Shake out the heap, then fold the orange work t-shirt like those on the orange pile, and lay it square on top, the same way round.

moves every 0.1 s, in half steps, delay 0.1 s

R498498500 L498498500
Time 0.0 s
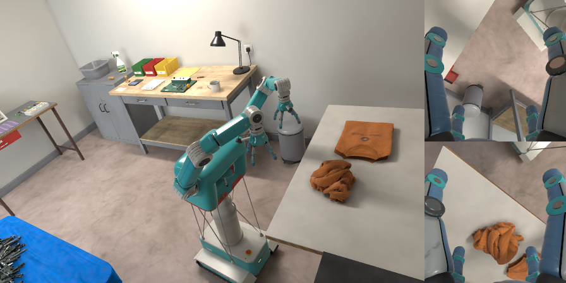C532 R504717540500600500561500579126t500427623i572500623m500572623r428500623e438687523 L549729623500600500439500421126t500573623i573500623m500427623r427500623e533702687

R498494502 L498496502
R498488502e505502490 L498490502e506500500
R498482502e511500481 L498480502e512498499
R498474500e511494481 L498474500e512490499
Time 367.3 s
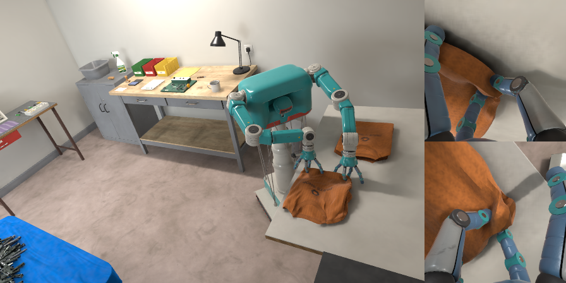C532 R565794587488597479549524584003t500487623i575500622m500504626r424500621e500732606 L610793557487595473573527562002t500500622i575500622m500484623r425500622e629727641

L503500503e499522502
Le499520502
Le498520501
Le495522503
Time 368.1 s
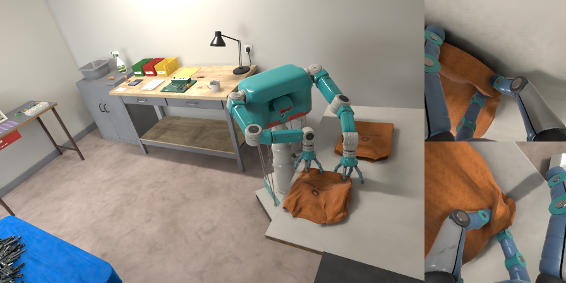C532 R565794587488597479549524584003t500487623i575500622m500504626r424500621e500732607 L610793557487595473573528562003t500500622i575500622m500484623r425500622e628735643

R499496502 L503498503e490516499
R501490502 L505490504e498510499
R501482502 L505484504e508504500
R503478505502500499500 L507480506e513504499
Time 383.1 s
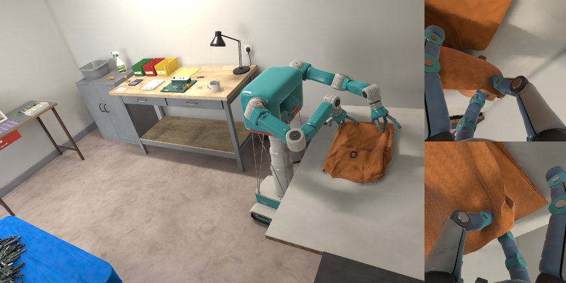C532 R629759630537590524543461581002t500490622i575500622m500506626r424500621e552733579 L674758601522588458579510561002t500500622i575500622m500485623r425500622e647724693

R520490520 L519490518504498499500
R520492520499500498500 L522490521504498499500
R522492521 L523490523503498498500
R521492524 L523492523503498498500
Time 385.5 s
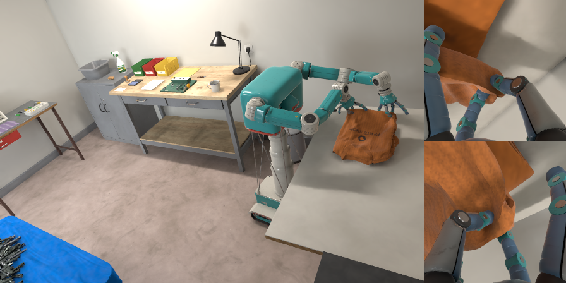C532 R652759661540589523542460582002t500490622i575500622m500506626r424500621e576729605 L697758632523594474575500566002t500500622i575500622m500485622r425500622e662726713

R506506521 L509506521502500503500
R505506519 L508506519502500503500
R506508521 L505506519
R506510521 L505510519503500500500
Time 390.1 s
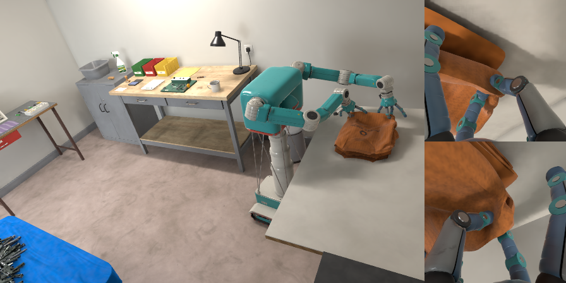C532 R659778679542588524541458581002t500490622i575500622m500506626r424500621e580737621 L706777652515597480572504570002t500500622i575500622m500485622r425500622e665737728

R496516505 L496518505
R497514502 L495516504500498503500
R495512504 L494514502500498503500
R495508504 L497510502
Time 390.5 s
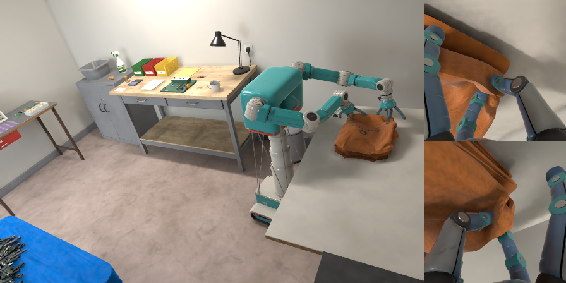C532 R659781680542587524541458581002t500490622i575500622m500506626r424500621e579738621 L705781653513597479571506570002t500500622i575500622m500485622r425500622e665738728

R498506504 L497504502498500501500
hold
R498500501
hold
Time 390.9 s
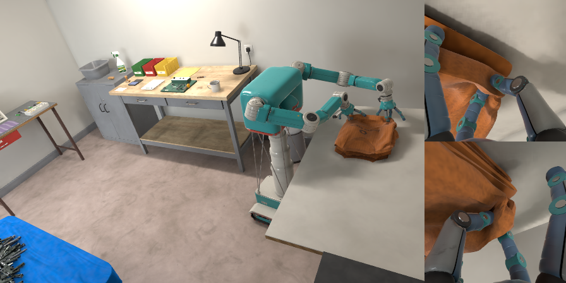C532 R659783680542587524541458581002t500490622i575500622m500506626r424500621e579739622 L705782653512597479570507571002t500500622i575500621m500485622r425500622e664739728

hold
hold
Rt500523482i502500499m500460460r498500500 Lt500478481i502500499m500535472r498500499
Rt500508493i510500495m500480482r490500495 L498502501t500496493i506500498m500519487r490500495
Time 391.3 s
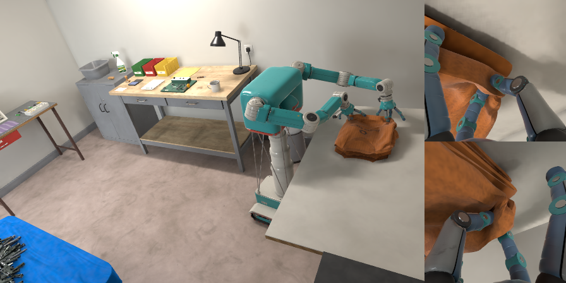C532 R658783680542587524541458581003t500490622i575500622m500506626r424500621e579739622 L705782653512597479570507571002t500501622i575500621m500485622r425500622e664739728

Rt500489500i514500492m500510495r488500493 Lt500518500i513500494m500496498r486500492
Rt500481502i515500490m500522497r487500491 Lt500521501i514500492m500486501r485500491
Rt500480503i513500491m500524498r488500491 Lt500526502i512500492m500482503r488500491
Rt500484502m500520500r491500493 Lm500483502r492500493
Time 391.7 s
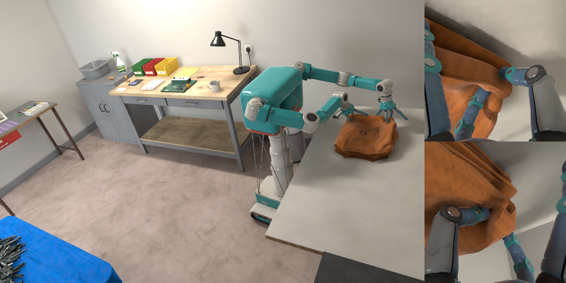C532 R658783680542587524541458581033t500477622i592500612m500523623r409500613e579739622 L705783653512597479570507571033t500523623i589500615m500477622r407500612e664739729

Rt500487501m500507500 Lt500507500i505500496m500488501
Rt500489502i501500499m500500501 Lt500499500i503500497r498500498
Li503500497r498500498
L500496503i503500497m500498501r498500498
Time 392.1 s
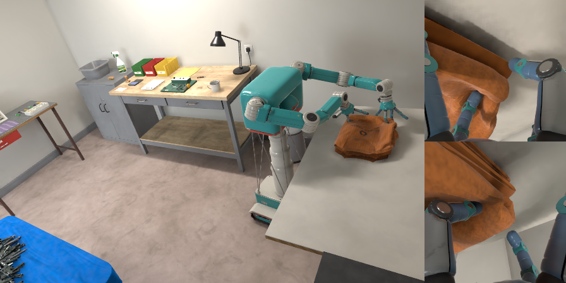C532 R658782681542587525541458581045t500471622i595500609m500530623r404500609e579739622 L705783653512597479570507571049t500529623i592500612m500466623r408500612e664739729

Ri502500498 Li502500498m500500501r496500496
Rt500492503i502500498 Lm500501500
L500496500m500502500
R498500497 Li502500498m500503500
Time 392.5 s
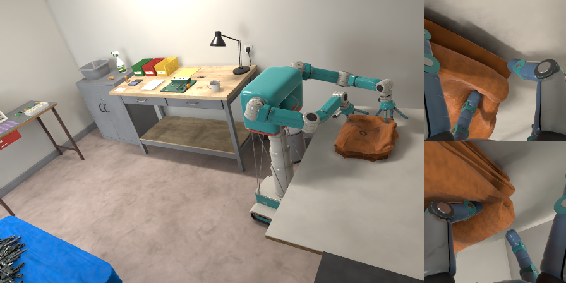C532 R658782681542587525541458581044t500471622i595500610m500529623r404500609e579739622 L705782654512597479570507571048t500528623i591500613m500467623r408500612e665739729

L500496503m500504500
R500500497 L500496503m500504500
R499498496 L500494503
R498496497 L498492501499500498500
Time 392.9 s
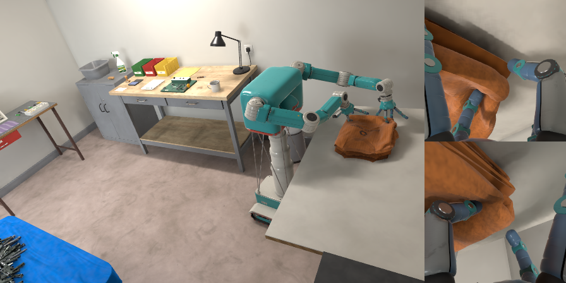C532 R658782681542587525541458581045t500471623i595500610m500529623r404500609e579739622 L705782654512597479570507571044t500528623i590500614m500470623r408500612e665739729

R498492497t500493502 L498488501
R498486497t500494502 L500484503499500498500
R495480496t500496502 L498478501496500498500
R493474498t500499501 L498474501
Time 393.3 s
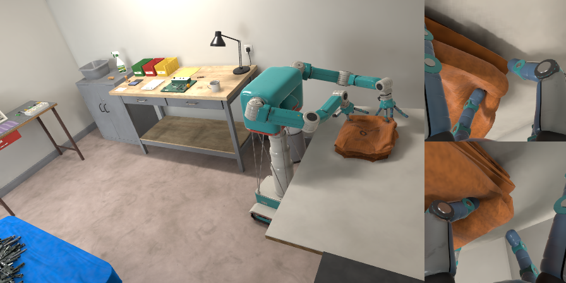C532 R658780680542588524541458581050t500465625i595500610m500529623r404500609e579738621 L705779654513596477570507571043t500528623i590500614m500471623r408500612e665739731

R494470499t500501500 L497472502498500497500
R494468499t500505498 L497468502
R493468501t500506498 L497466502499500498500
R493468498 L497464502497500500500
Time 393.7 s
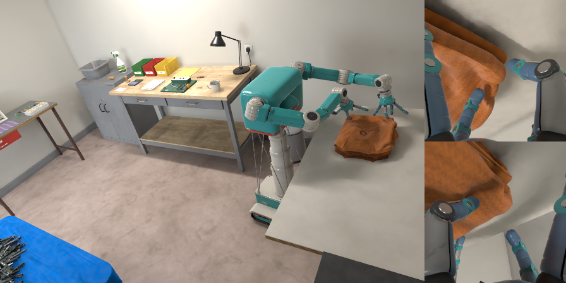C532 R657774680542587524541458581046t500469624i595500610m500529623r404500609e580736619 L705773654515596476571507571043t500528623i590500614m500471623r408500612e666737732

R493472498 L497472502
L497486502499500498500
L498494501
hold
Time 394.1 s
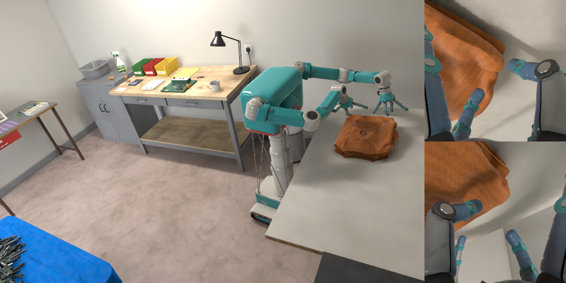C532 R656770679542587524541458581044t500471624i595500610m500529623r404500609e580734618 L705770655515596475571507570043t500528623i590500614m500471623r408500612e667736733

hold
hold
hold
R500498503
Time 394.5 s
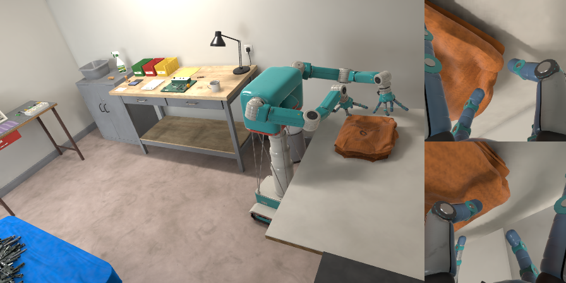C532 R656770679542587524541458581044t500471624i595500610m500529623r404500609e580734618 L705770655515596475571507570043t500528623i590500614m500471623r408500612e667735733

hold
hold
hold
R496484501e504484495 L498482501502508496500
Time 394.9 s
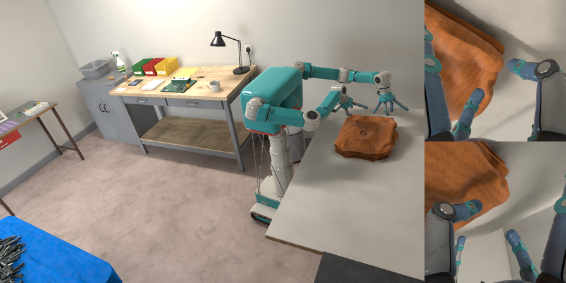C532 R656771679542587524541458581044t500471624i595500610m500529623r404500609e580734618 L705770655515596475571507570043t500528623i590500614m500471623r408500612e667735733

R493472498498500501500e504478492 L498468501504518492500
R492466496 L498462501504524492500
R491466495498498501500 L498466501504524492500
R490468490 L498468501503522490500
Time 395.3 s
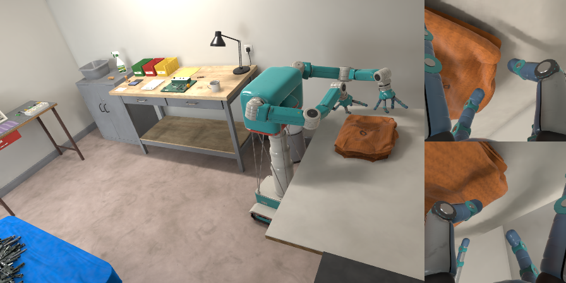C532 R655765678541588524541459582044t500471624i595500610m500529623r404500609e581730617 L705764655517595475581501559043t500528623i590500614m500471623r408500612e668732733

R486470488498498501500 L498468501503522490500
R486470488498498501500 L500470503505522491500
R486472485 L500474503505522491500
R485474484498498501500 L500478503503524490500
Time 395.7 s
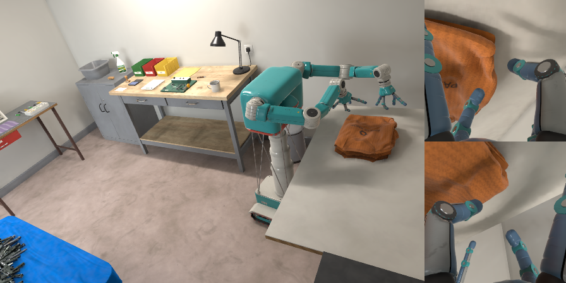C532 R653759676540588523540460582044t500471624i595500610m500529623r404500609e580728614 L705758655519595475588494547043t500528623i590500614m500471623r408500612e668729733

R482474483497498502500 L500480503503524490500
R482474481495496504500 L501482504505526491500
R480474478494494505500 L502484506508528491500
R478476472492494506500 L503486510508530491500
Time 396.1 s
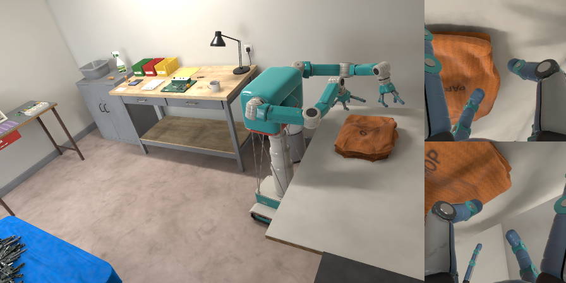C532 R648754671537590522539464585044t500471624i595500610m500529623r404500609e579724609 L705755656521595476596486526043t500528623i590500614m500471623r408500612e669726734

R474476467492492506500 L504486512508530491500
R471476462492492506500 L505486516508530491500
R468478459492492506500 L509486518508530491500
R470480458491494507500 L508488519507530489500
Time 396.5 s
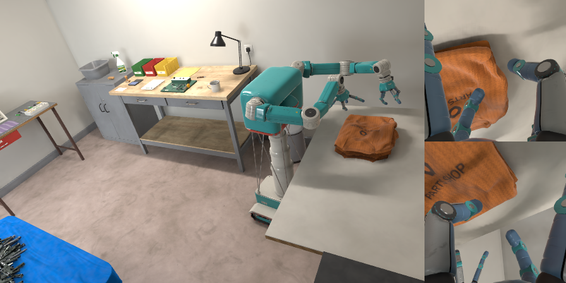C532 R642749662532593518535471589044t500471624i595500610m500529623r404500609e577721603 L707752659521595477598478502043t500528623i590500614m500471623r408500612e670723736

R468480456491494507500 L508490519507530489500
R467480455492494506500 L509492521510530490500
R468482456492492506500 L508492519510530490500
R471486459492492506500 L506492518508530491500
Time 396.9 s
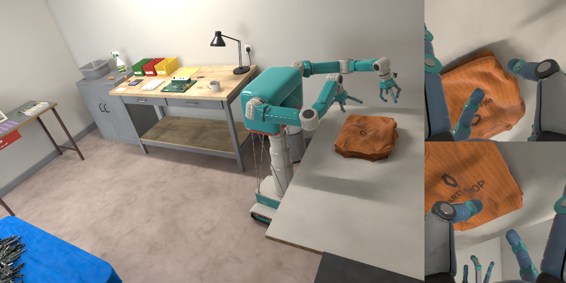C532 R637746654528595514532477592044t500471624i595500610m500529623r404500609e574719598 L709751663523595478594473482043t500528623i590500614m500471623r408500612e671722739

R472486464492494506500 L506494518508530491500
R473488465493494508500 L507496515508528491500
R476490466495494506500 L507496515509528493500
R477490470496494505500 L504496515511528494500
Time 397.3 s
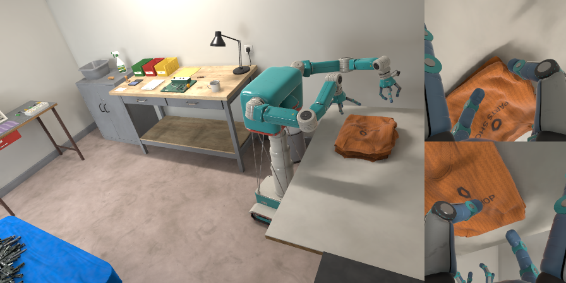C532 R630744644522597510528484595044t500471624i595500610m500529623r404500609e569717592 L711751666524595480585469457043t500528623i590500614m500471623r408500612e671720742

R477492470495496504500 L504496515509526493500
R477492470494494505500e484478479 L504496515509526493500
R478492472495494506500e479470476 L504496515509526493500
R481492472496496505500e481476479 L503496513509526495500e499502506
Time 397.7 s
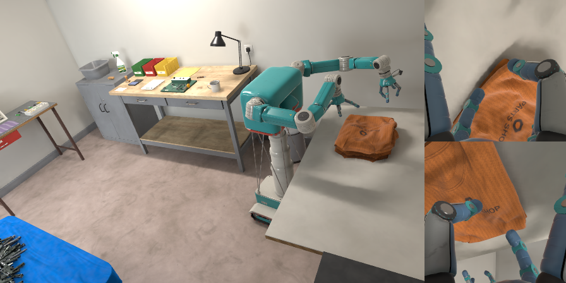C532 R626743638518598508525488596044t500471624i595500610m500529623r404500609e565713587 L712751669525595482573469439043t500528623i590500614m500471623r408500612e671719744

R481494472496496505500 L500498513509526495500
R479496473495494506500 L500500513509526493500
R482494476496494505500e487486487 L503494513509524493500
R487496487497496502500e490488490 L500496510506516495500
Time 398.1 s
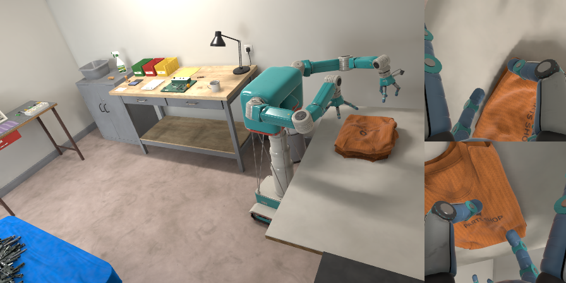C532 R622742632513599506521492597044t500471624i595500610m500529623r404500609e562711583 L713751672526595484558471424043t500528623i590500614m500471623r408500612e672719745

Re494490495
R500496500
hold
hold
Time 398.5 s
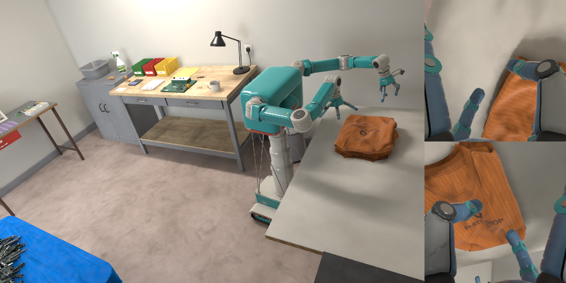C532 R621742631513599505521492598044t500471624i595500610m500529623r404500609e561709583 L713751673527595485556472422043t500528623i590500614m500471623r408500612e672718746

hold
B500500497
B500500488
B500500475
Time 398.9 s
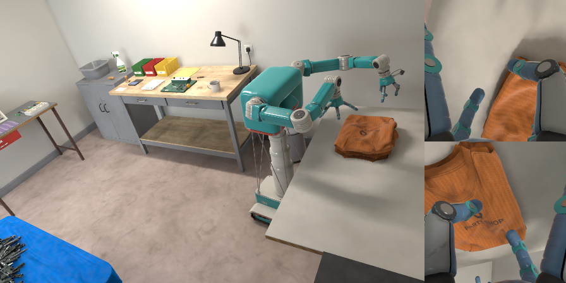C532 R621742630513599505522492597044t500471624i595500610m500529623r404500609e560709583 L713751671526595484555472421043t500528623i590500614m500471623r408500612e672718744

L497496500 B500500461
R494498499 L497496497 B500499450
R496498498500502500500 B500497442
B500495435
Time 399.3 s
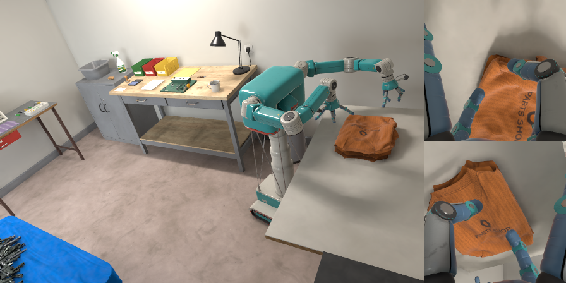C532 R610742621514599503536493593044t500471624i595500610m500529623r404500609e544709582 L707751648524595481544472415043t500528623i590500614m500471623r408500612e678718727

L500498500 B501493430
B501490428
L498498499 B501488428
R500498500 B501485430
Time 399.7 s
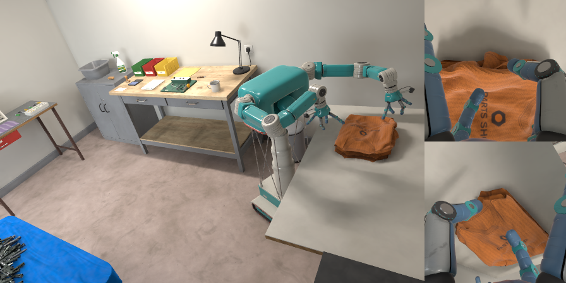C532 R593742609514599500555492583044t500471624i595500610m500529623r404500609e520709586 L694751614519595476524472407043t500528623i590500614m500471623r408500612e682718698

B501482433
B502479439
B502477448
B502475460
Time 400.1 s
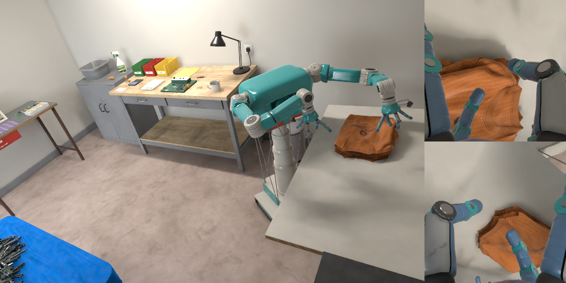C532 R577742602514599497570492571044t500471624i595500610m500529623r404500609e500709593 L676751588514595473506472404043t500528623i590500614m500471623r408500612e681718672

L502496505 B502473471
B502471484
hold
R501496504 L503496505
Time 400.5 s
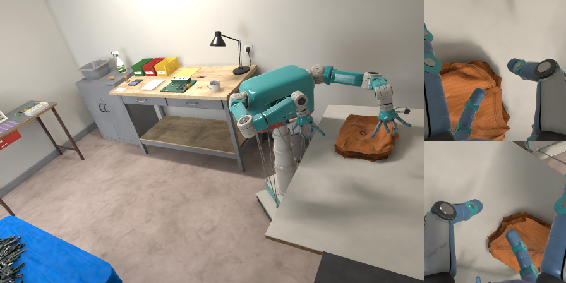C532 R572742600513599496574492567044t500471624i595500610m500529623r404500609e495709596 L671751581513595472501472404043t500528623i590500614m500471623r408500612e680718664

L501496504
hold
hold
hold
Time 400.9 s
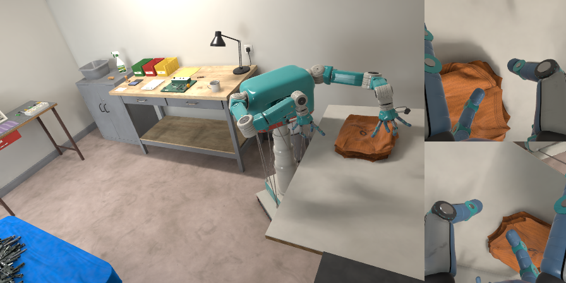C532 R572742600513599496574492567044t500471624i595500610m500529623r404500609e495709596 L671751581513595472501472404043t500528623i590500614m500471623r408500612e680718664

hold
hold
L502500501 B500500500
L504502501500498500500
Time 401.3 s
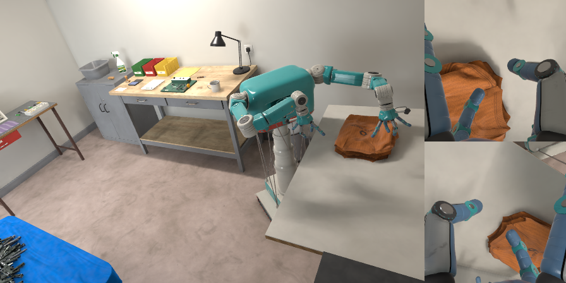C532 R572742600513599496574492567044t500471624i595500610m500529623r404500609e495709596 L672751581513595472501472404043t500528623i590500614m500471623r408500612e680718665

L506506502501496502500
L512510502501494502500
L515516498503492503500
L517520499503490503500
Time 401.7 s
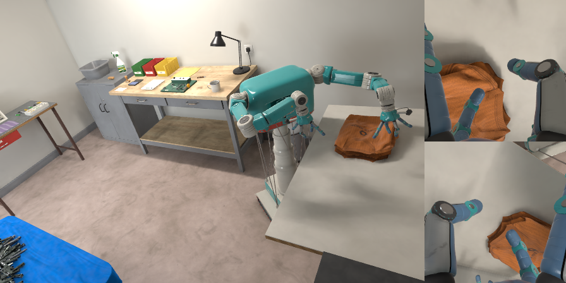C532 R572742600513599496574492567044t500471624i595500610m500529623r404500609e495709596 L673753581512596473504473404043t500528623i590500614m500471623r408500612e680719665

L517520499503490505500
L520522498503490505500
L521524498503488505500
L521524500503488505500
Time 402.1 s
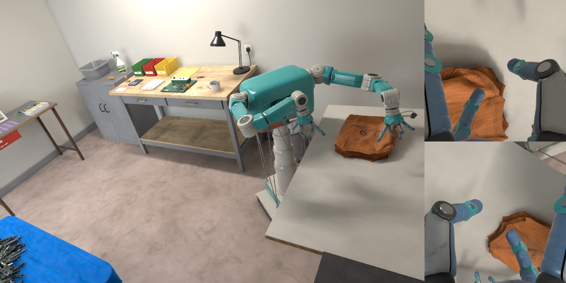C532 R572742600513599496574492567044t500471624i595500610m500529623r404500609e495709596 L678759580511597477514476404043t500528623i590500614m500471623r408500612e678721663

L521522500503490505500
L519520500503490503500
L515516498503492503500
L513512500501494502500
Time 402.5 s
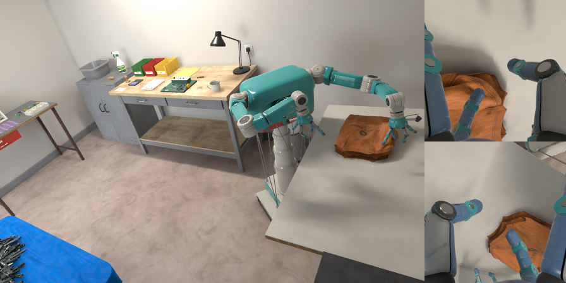C532 R572742600513599496574492567044t500471624i595500610m500529623r404500609e495709596 L682764579509598480522479405043t500528623i590500614m500471623r408500612e677723662

L508506500499496502500
L506504502500496500500
L502500501500498500500
hold
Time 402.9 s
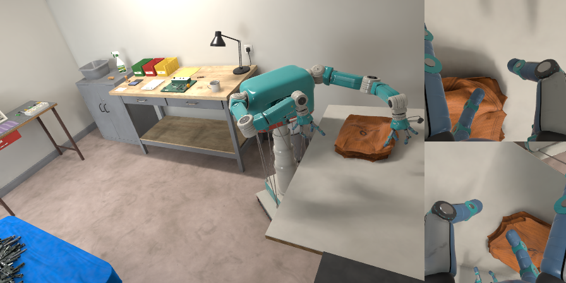C532 R572742600513599496574492567044t500471624i595500610m500529623r404500609e495709596 L684766579509598481525479405043t500528623i590500614m500471623r408500612e677723662

hold
hold
hold
E502500
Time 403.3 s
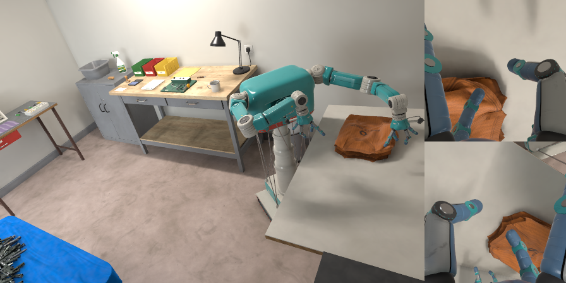C532 R572742600513599496574492567044t500471624i595500610m500529623r404500609e495709596 L684766579509598481524479405043t500528623i590500614m500471623r408500612e677723662

L501496504 E518495
E548486
E581477
E603471
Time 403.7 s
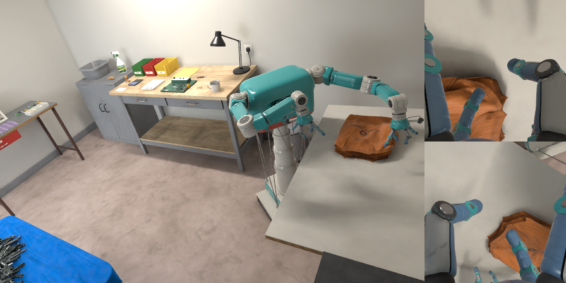C532 R572742600513599496574493567044t500471624i595500610m500529623r404500609e495709596 L684766579509598481524479405043t500528623i590500614m500471623r408500612e677723662

E608469
E591474
E560483
hold
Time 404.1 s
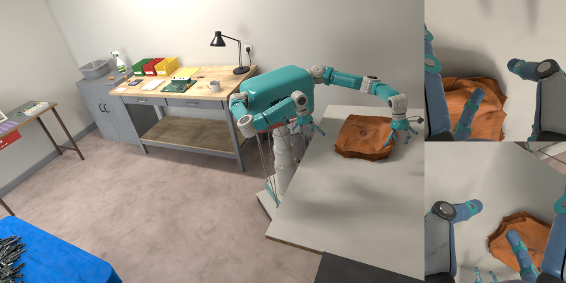C532 R572742600513599496574492567044t500471624i595500610m500529623r404500609e495709596 L684766579509598481524479405043t500528623i590500614m500471623r408500612e677723662

hold
hold
hold
hold
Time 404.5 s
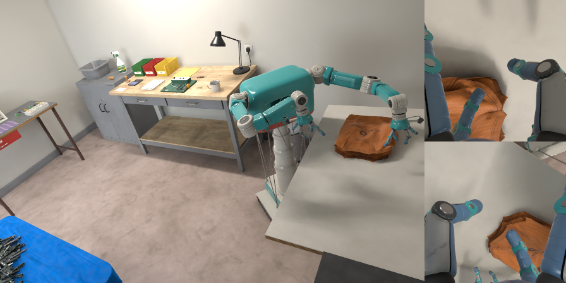C532 R572742600513599496574492567044t500471624i595500610m500529623r404500609e495709596 L684766579509598481524479405043t500528623i590500614m500471623r408500612e677723662

hold
L497498502503500500500t500497500i506500495m500504500
L494500505504502502500t500496499m500507498r496500497
L488504507504504502500t500487495i503500497m500521491r498500498
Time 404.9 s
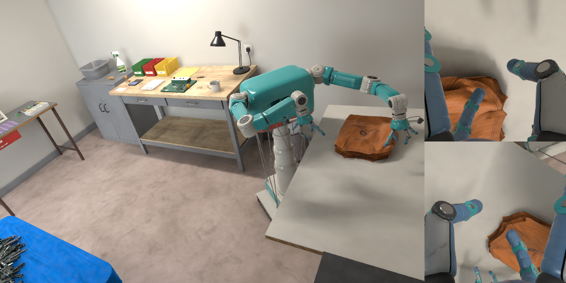C532 R572742600513599496574492567044t500471624i595500610m500529623r404500609e495709596 L683766580508598482524481405038t500526623i593500611m500474623r407500612e676723661

L486508511507506502500t500497499i503500497m500506498r497500497
L480512513512508503500t500490496i500500499m500514494r501500500
L476514514514508505500t500505503i502500498m500490504r498500498
L474516515514510505500i502500498m500490504
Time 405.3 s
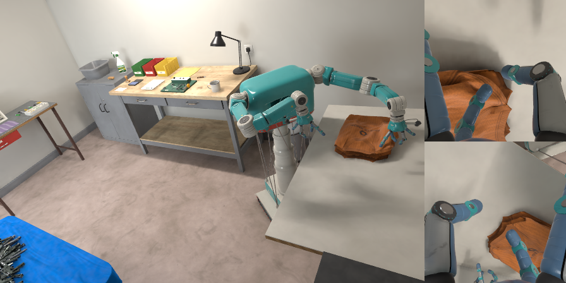C532 R572742600513599496574492567044t500471624i595500610m500529623r404500609e495709596 L679769582505599490519489403017t500517620i592500613m500487619r406500610e675724660

L474518518515510503500t500507503i505500496
L471518518515510503500
L470516516517510505500
L472516517517510505500
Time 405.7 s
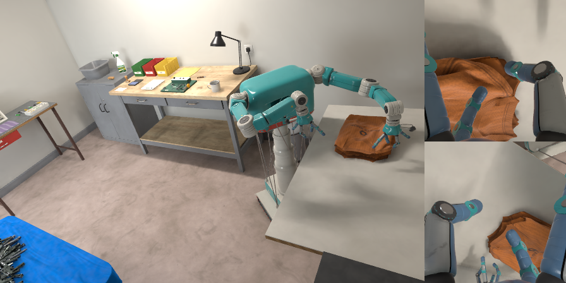C532 R572742600513599496574492567044t500471624i595500610m500529623r404500609e495709596 L673774586502600501512501401035t500524623i595500610m500476623r404500609e673726658

L474516515514510504500
L478512514511508504500
L481508512510506503500
L486506508506504501500
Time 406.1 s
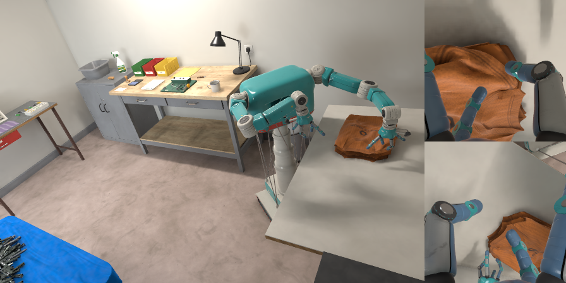C532 R572742600513599496574493567044t500471624i595500610m500529623r404500609e495709596 L669777588500600509506509401035t500524623i596500609m500476623r404500609e671727656

L494502505503502500500
L498500504503502500500
hold
hold
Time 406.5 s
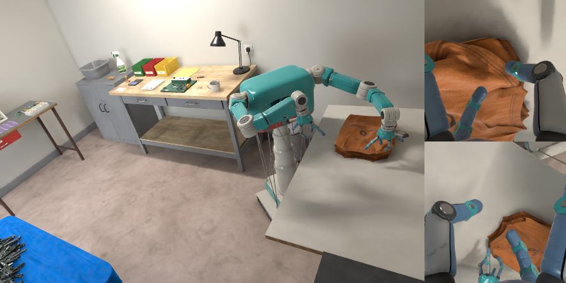C532 R572742600513599496574492567044t500471624i595500610m500529623r404500609e495709596 L668778589500599512504512401035t500524623i596500609m500476623r404500609e670728655

hold
L500506503500496500500
L501514504500492500500
L501518504500492500500
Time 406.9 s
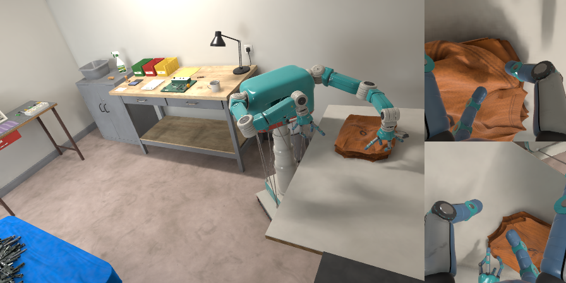C532 R572742600513599496574492567044t500471624i595500610m500529623r404500609e495709596 L668779589499599513506513401035t500524623i596500609m500476623r404500609e669728655

L501516504500492500500
L501514504500492500500
L500512503500494500500
L498510501
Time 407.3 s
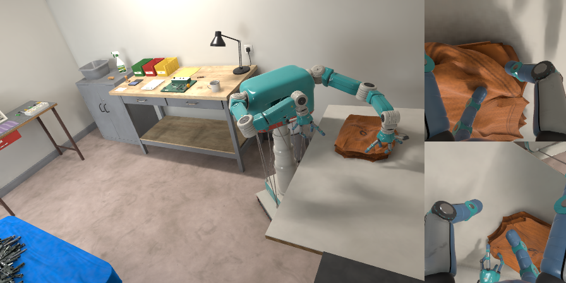C532 R572742600513599496574492567044t500471624i595500610m500529623r404500609e495709596 L668783590498599513512513402035t500524623i596500609m500476623r404500609e669730656

L498508501
L500506503
L500506503500498500500
L501508504
